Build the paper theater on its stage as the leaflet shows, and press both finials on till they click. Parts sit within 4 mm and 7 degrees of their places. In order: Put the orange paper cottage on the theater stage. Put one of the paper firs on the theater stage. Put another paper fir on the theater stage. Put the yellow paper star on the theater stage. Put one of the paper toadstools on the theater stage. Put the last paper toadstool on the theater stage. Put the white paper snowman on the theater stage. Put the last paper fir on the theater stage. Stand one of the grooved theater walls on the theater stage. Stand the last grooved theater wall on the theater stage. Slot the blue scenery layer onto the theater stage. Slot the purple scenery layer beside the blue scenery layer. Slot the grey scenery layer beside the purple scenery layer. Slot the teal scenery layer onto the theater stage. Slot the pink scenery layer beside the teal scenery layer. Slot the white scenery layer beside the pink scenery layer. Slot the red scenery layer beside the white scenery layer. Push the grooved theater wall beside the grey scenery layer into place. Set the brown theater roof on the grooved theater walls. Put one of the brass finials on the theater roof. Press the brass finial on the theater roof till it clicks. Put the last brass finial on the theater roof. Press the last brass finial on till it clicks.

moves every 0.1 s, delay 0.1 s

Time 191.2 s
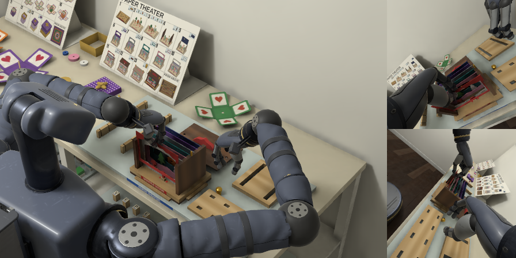C539 R522769544500600500426500567028t515525625i524568626m506568625r490540566l478539559e551725452 L471773573507599509434512426000t515461624i524449626m507449625r489457556l478458551e379731588

L499513500500499499500
L500508500
L500504500
hold
hold
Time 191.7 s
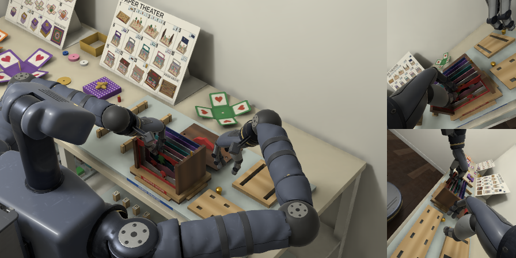C539 R522769544500600500426500567028t515525625i524568626m506568625r490540566l478539559e551725452 L471778573508599509434512426000t515461624i524449626m507449625r489457556l478458551e379734588

L499500499t502489496i498506497m499505497
Lt501496499i499502499m500502499
Lt500501500i500499500m500499500
Lt500502500i500498500m500498500
Lt500503500i500497500m500497500
Lt500503500m500497500
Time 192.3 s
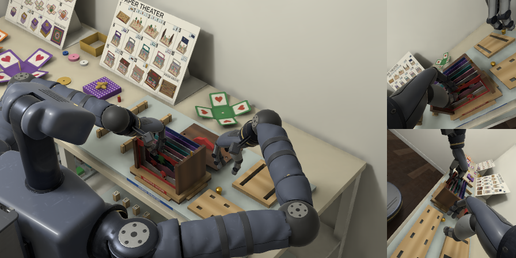C539 R522769544500600500426500567028t515525625i524568626m506568625r490540566l478539559e551725452 L471778573508599509434512426001t515463624i524447626m507447625r489457556l478458551e378734588

L500499500t500501500
L500493500t500499500
L501486501t500498500m500498500
L507481508500500501500t500499500i500497500m500497500r500502502l501501502
L514480516t500503500i500494500m500495500r500501504l500501503
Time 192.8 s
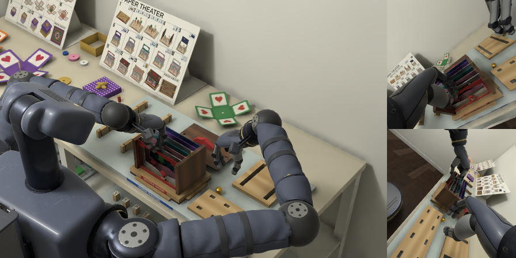C539 R522769544500600500426500567028t515525625i524568626m506568625r490540566l478539559e551725452 L471774573508599509434512426004t515463624i524445626m507444625r489457556l478458551e379732588

L524485526499500501500t500512500i500486500m500487500r501503505l501502506
L531493534498500501500r500501506l500501504e516493499
L533499538498500501500
L533502539498500501500r500500504l500500502
L533507538498500501500
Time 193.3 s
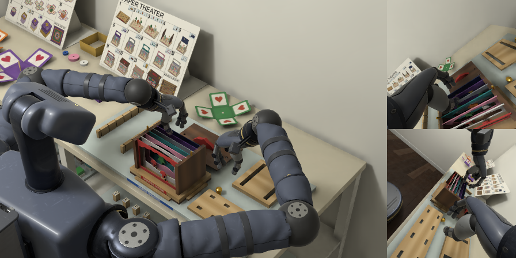C539 R522769544501600500426500567028t515525625i524568626m506568625r490540566l478539559e551725452 L488769592505600506434507425029t515475624i524431626m507431625r490460564l478460557e389729587

L533511537499500501500r500500502l501500502
L532517535
L529524533499499500500r500500501e528509492
L524533527499499500500l500500501
L518539521500500500500
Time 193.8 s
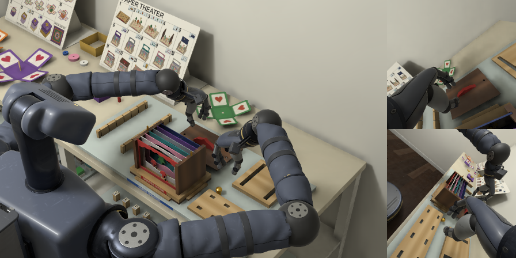C539 R522769544501600500426500567028t515525625i524568626m506568625r490540566l478539559e551725452 L504780610503600502434503425030t515475624i524430626m507431625r490460566l479460559e405734583

L511540514l500501501
L506534508
L503525503
L500516500
L500509500
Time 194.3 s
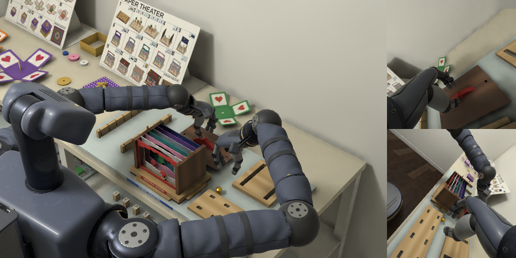C539 R522769544500600500426500567028t515525625i524568626m506568625r490540566l478539559e551725452 L507795614503600503434504425030t515475624i524430626m507431625r490460566l478461560e410742580

L500504500
hold
hold
hold
L499493500
L500484499
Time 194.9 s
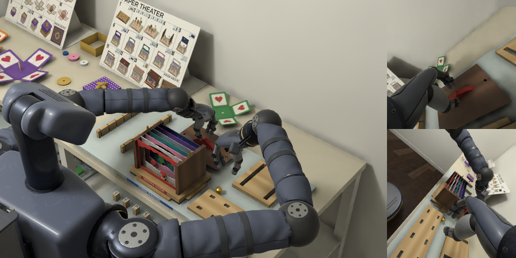C539 R522769544500600500426500567028t515525625i524568626m506568625r490540566l478539559e551725452 L507796614503600503434504425030t515475624i524430626m507431625r490460566l478461560e410743580

L500473495e500482503
L500465489e498480503
L500463478500500501500e498482502
L500466467e500481502
L501469461
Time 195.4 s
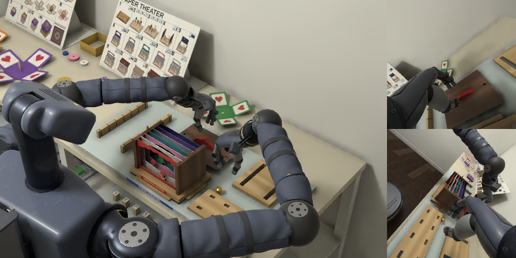C539 R522769544500600500426500567028t515525625i524568626m506568625r490540566l478539559e551725452 L507782609503600503434504425030t515475624i524430626m507431625r490460566l478461560e409735581

L501472459499500501500
L501477459
L501483463
L501492473
L501501482
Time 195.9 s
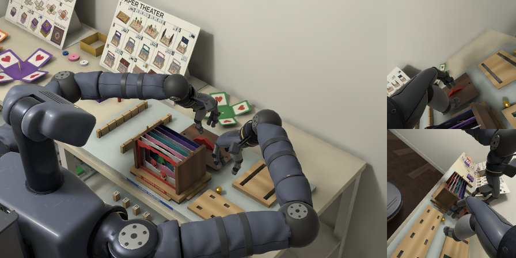C539 R522769544500600500426500567028t515525625i524568626m506568625r490540566l478539559e551726452 L508768588502600502434503425030t515475624i524430626m507431625r490460566l478461560e410728581

L500515490
L499529497
Re500500501 L499541501e499518501
L500546500
L498556500t500504502
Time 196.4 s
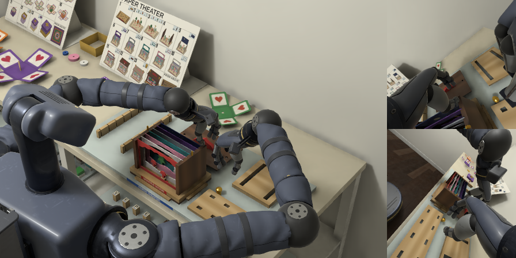C539 R521768544501600500426500567028t515525625i524568626m506568625r490540566l478539559e551725452 L508776583503600503434504425024t514469622i524430626m507431625r490460566l478461560e411732581

L499567502t501512505
L506506507499500501500t500520507i500499500m499499500e501498500
Lt498536516e501492500
Lt497543511m500499500
Lt498532504
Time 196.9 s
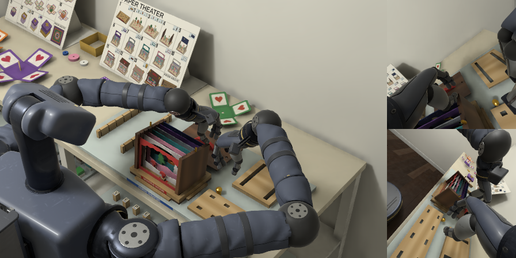C539 R522770545500600500426500567028t515525625i524568626m506568625r490540566l478539559e552726452 L510776584505600501435504424020t517465622i524430626m506430625r490460566l478461560e411732581

Lt497532503
L499512500t496530502
R502502503 L500511501
Lt495527500
L497511498
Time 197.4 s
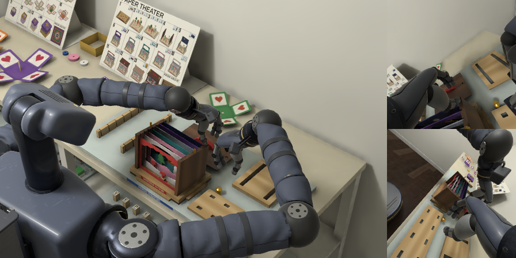C539 R522769544500600500426500567028t515525625i524568626m506568625r490540566l478539559e551725452 L510775584505600502435504424032t517477625i524430626m507430625r490460566l478461560e412732580

L498510497
L499509497t496525500
L498508497
L498507498t496524499
L498507498
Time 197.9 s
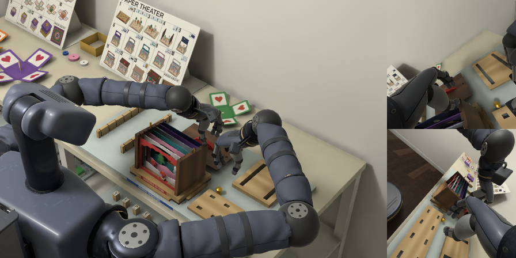C539 R522769544500600500426500567028t515525625i524568626m506568625r490540566l478539559e551725452 L511775584505600502435504424034t515478625i524430626m507430625r490460566l478461560e412731580

L498506498t497522499
hold
L497506497t497520500
Lt498519499i500501500m500501500
Lt500502500i499503500m500502500
